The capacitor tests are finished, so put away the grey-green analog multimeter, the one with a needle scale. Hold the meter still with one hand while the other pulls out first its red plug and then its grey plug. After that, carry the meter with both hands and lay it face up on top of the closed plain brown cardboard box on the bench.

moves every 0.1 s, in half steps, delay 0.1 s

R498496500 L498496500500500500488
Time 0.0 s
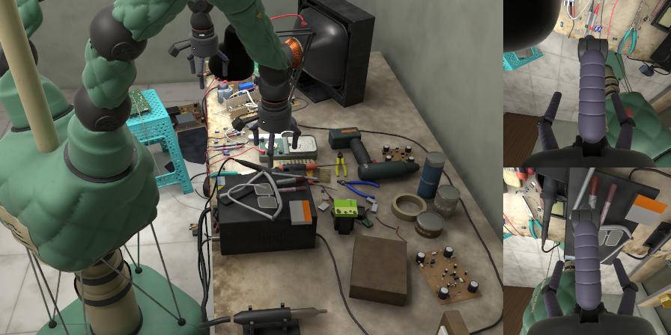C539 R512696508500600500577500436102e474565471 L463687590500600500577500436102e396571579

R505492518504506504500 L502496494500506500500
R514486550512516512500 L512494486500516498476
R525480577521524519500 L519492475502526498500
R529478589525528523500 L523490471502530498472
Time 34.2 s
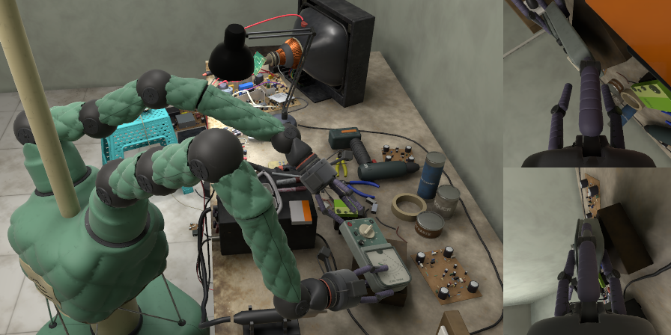C539 R570731432586529542490590458049e482636430 L558718476563554444457584533061e437657527

R514508496482500493500 L421438533e417458523
R516508493478502493500 L411436521e409454517
R518506493476502493500 L406436513e404460511
R518506493478502493500 L406436509e400466511
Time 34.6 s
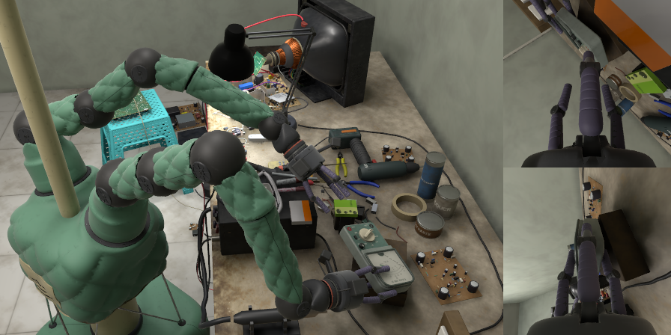C539 R573732432588528539496586449049e483638430 L547709480563554445456584532062e428639532

R514504496480502495500 L406438509e398472511
R508502498486500496500 L420450507e410492509
L448470504e432520504
L474488503e454544500
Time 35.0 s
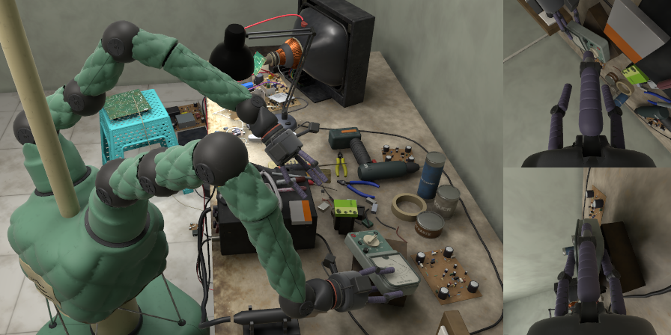C539 R575732431589527536500580441049e484639430 L533699482563557446454582533062e417626534

Le466558499
Le468560499
Le468560499
Le466558499
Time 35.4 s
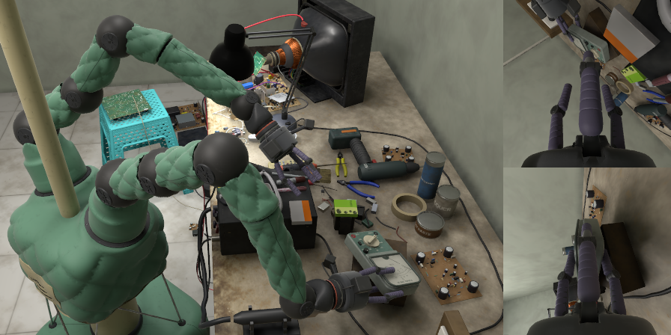C539 R575732431589527537500580441049e484639430 L532698482562557446454582534062e417626534

Le466560497
Le468560497
Le482526499
Le482526499
R500500498496502504510 Le468560497
R502496498494502508508 Le470562497
R506492498492502512519 L494500500e470562497
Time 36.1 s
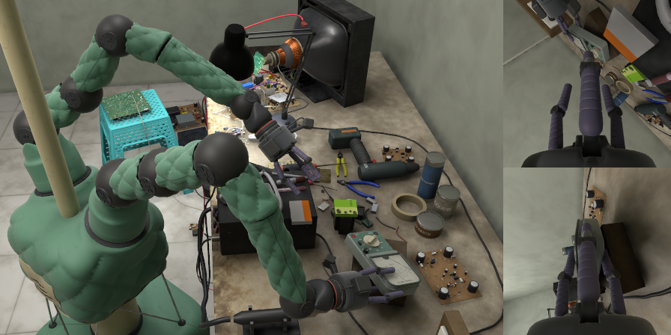C539 R576732431589528537500580440049e484638430 L532698482562557447454582534062e417626534

R508490498489502520500 Le470562497
R508490498487500524521 Le470562497
R498488494487500526500 Le470562497
R488496490487500526500 Le470562497
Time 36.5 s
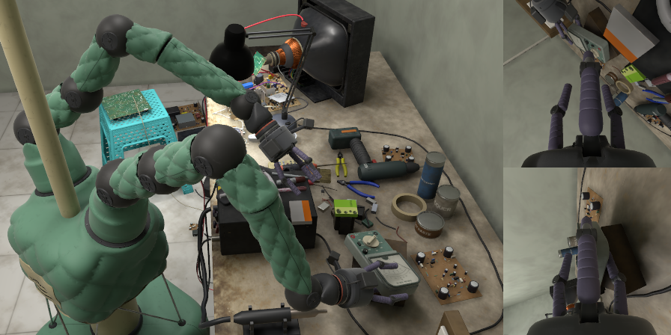C539 R577731431585539535491576436071e481633433 L532698482562558447454582534062e417626534

R482502489491500520500 Le472564497
R480504491 Le472564497
R480512493 Le472564497
R484516493 Le472564497
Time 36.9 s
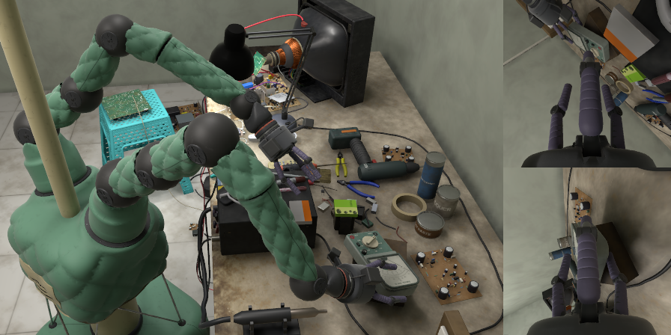C539 R575732429581549532483572432071e480631434 L532698482562558447454582534062e417626534

R486516492 Le472564497
R484514493 Le472564497
R478506493 Le472564497
R472494491 Le472564497
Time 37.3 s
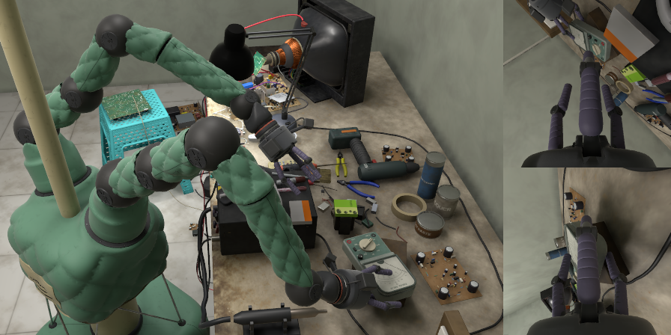C539 R572736428581549532483572432071e480632433 L532698482562558447454582534062e417626534

R463460485 Le472564497
R457424481 Le472564497
R449396478 Le472564497
R445388478 Le472564497
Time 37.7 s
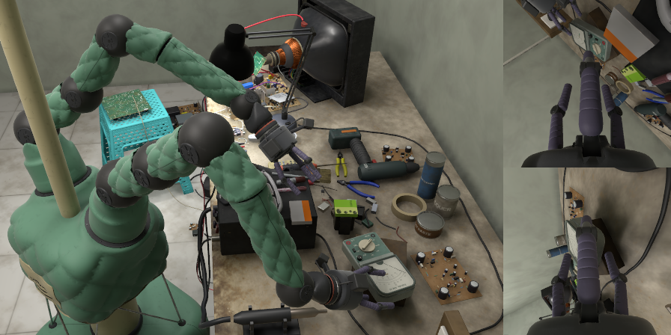C539 R565726425581549532483572432071e473625434 L532698482562558447454582534062e417626534

R441388476 Le472564497
R445396476 Le470564497
R459426483 Le470562497
R478460491 Le470562497
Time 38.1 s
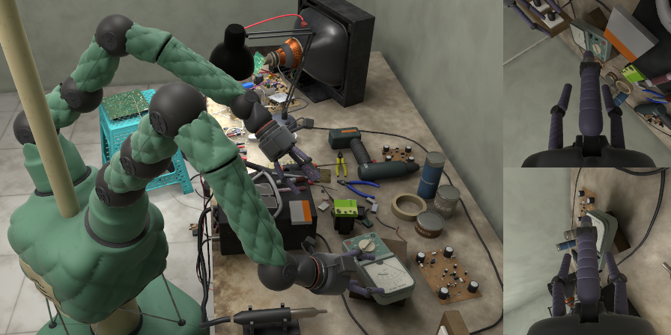C539 R557711422581549532483572432071e462614440 L532698482562558447454582534062e417626534

R492486498 Le470562497
Le470562497
Le470562497
Le470562497
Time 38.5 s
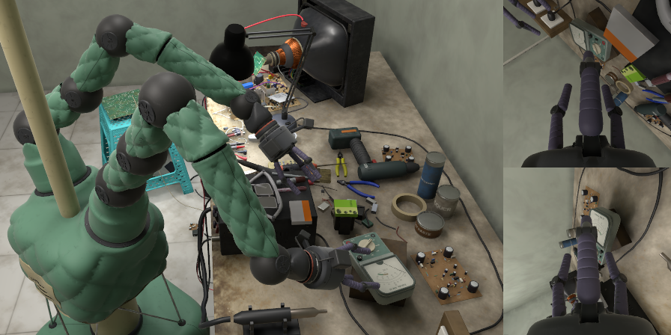C539 R556708421581549532483572432071e461614440 L532698482562558447454582534062e417626534

Le470562497
Le470562497
Le470562497
Le470562497
Le470562497
R498492500 Le470562497
R498490500 Le470562497
Le470562497
Le470562497
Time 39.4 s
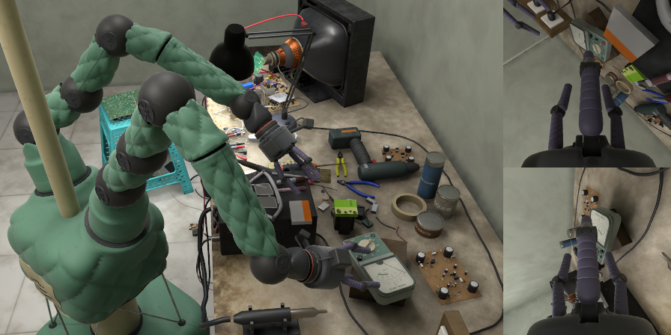C539 R556707421581549532483572432071e461614441 L532698482562558447454582534062e417626534

Le470562497
Le470562497
Le470562497
Le470562497
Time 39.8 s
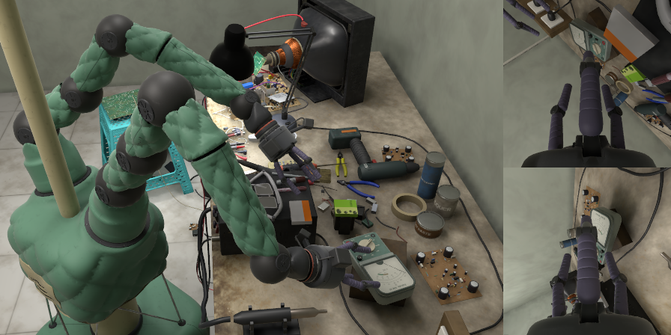C539 R556707421581549532483572432071e461614441 L532698482562558447454582534062e417626534

Le470562497
Le470562497
Le486530496
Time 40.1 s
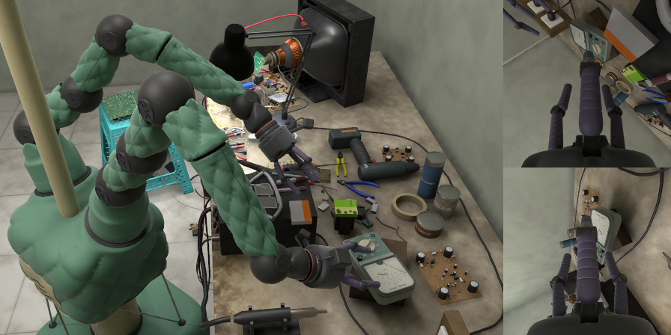C539 R556707421581549532483572432071e461614441 L532698482562558447454582534062e417626534

Le486530496
L496496500500500500500
hold
hold
hold
L498498500
done
